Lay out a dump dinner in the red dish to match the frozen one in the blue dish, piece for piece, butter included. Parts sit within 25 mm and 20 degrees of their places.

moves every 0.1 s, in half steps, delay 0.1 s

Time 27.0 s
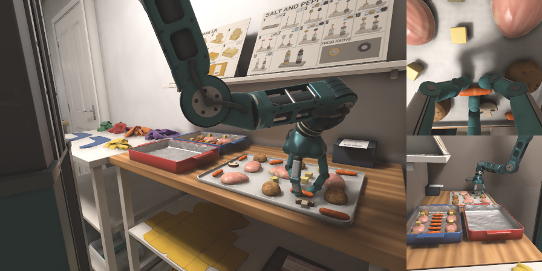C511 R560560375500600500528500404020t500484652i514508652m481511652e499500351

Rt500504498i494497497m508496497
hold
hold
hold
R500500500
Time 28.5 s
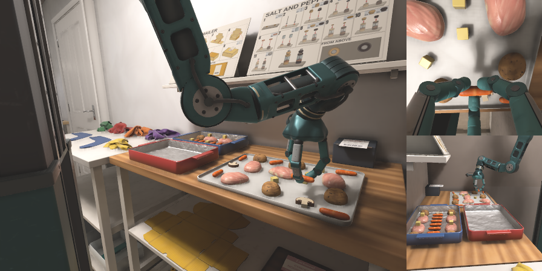C511 R560550375500600500527500404017t500485651i512507651m482510652e499500351

R479490522502486496500
R456482548503472493500
R433478572504462492500
R420478584504456492500
R413482591504454492500
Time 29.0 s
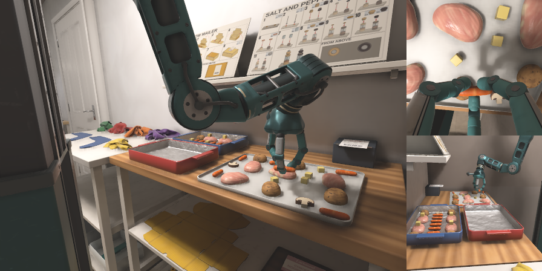C511 R547546389506600503552500414017t500485651i512507651m482510652e491502353

R411484590504454495500
R411486590503456498500
R413488588502458499500
R411490590502456499500
R411490590503456500500
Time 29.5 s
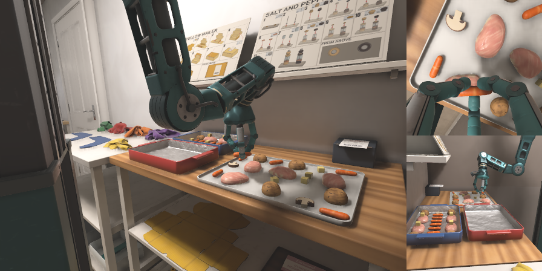C511 R525542411508599507579498439017t500485651i512507651m482510652e486503356

R411492590501458502500
R411494592498458501500
R411498592497456502500
R411500592495456503500
R411502592495458503500
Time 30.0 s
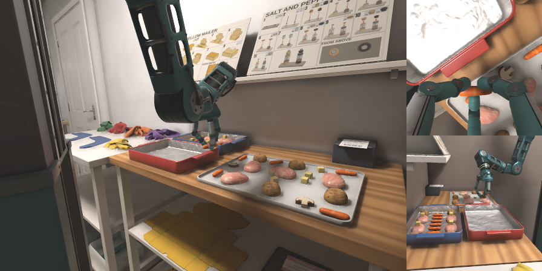C511 R501541435505600507597497476017t500485651i512507651m482510652e486501368

R411506592493458505500
R410512591492458503500
R412516587494458502500
R419518577495462503500
R431516566497468502500
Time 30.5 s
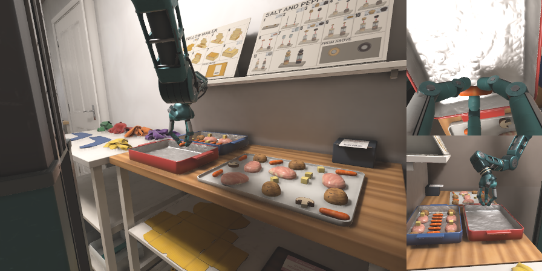C511 R477544459501600501599499515017t500485651i512507651m482510652e483491393

R450510547498476501500
R466508531501484502500
R483504514501492502500
R495500503
hold
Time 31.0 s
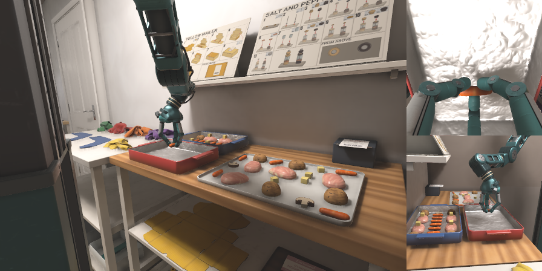C511 R466546468500600500595500532017t500485651i512507651m482510652e479479409

hold
hold
R500498500e500512497
Re500524497
Re500532497
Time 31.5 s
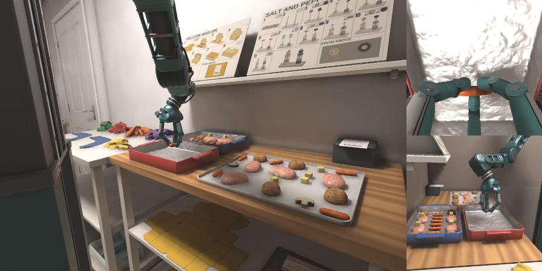C511 R466546468500600500595500531017t500485651i512507651m482510652e479480408

Re500534497
R500500500e500530500
R500502500e500522500
Re500512500
hold
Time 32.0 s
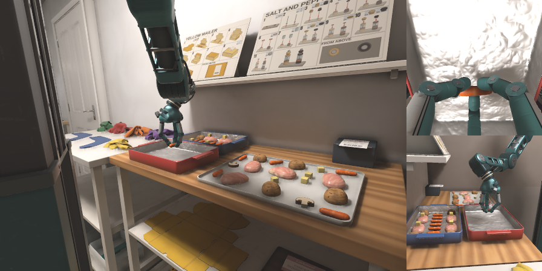C511 R466547468500600500595500531017t500485651i512507651m482510652e479488408

hold
hold
hold
R500520500
R500540500
R500544500
